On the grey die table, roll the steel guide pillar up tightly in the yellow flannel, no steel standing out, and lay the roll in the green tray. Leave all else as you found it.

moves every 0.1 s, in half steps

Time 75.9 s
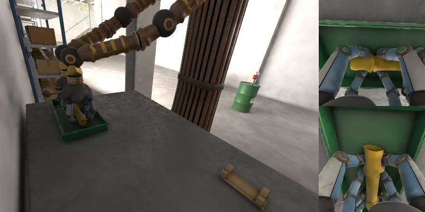C524 R390593422500600500600500496039t500472678i528509677m506530678r475495677e440469498 L411593398500600500400500504039t500530678i526507676m493472677r470494678e502478429

Rt500506496i490493495m496488494r507504495 Lt500493496i492496496m504510494r513504494
Rt500491500i506493500m496505499r491504500 Lt500507500i509496501m507493500r496504499
Rt500484501i518493502m496516501r479504502 Lt500516501i521493503m508482502r484504501
Rt500481501i520491502m496518501r478505502 Lt500517502i522492503m507480503r482504502
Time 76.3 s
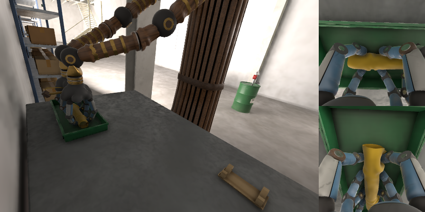C524 R390593422500600500600500496059t500461678i538503678m502539678r462498678e440469498 L411593398500600500400500504060t500541678i539502678m499461678r461497678e502478429

Rt500484502i517494502m496515502r483503502 Lt500512501i517495502m503485502r485504502
Rt500489501i512496501m497510501r489503501 Li506499500m501494500r494502500
Rt500496501i508498501m498507501r491503501 L503498505500502500500t500503500i501500500m500499500
Rt500499500i506499501m498506501r493504501
